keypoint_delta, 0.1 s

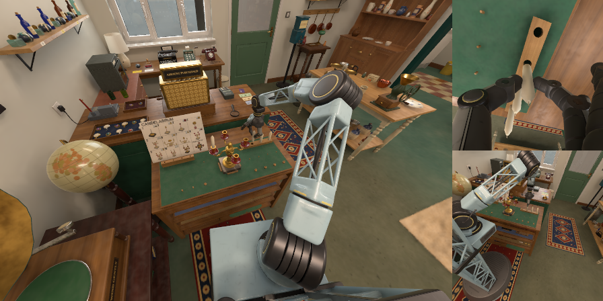R 207 771 832, 0 100 0, -55 0 84, 13, tips 0 -19 175, 30 103 173, 0 17 177, -30 99 175. Base. Head -8 49. Camera 909, 0 75 66, 100 0 0

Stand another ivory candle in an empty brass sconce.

R500500500493499511508500489t500509496i500495502m500485494r500495501 B500500500 E499500
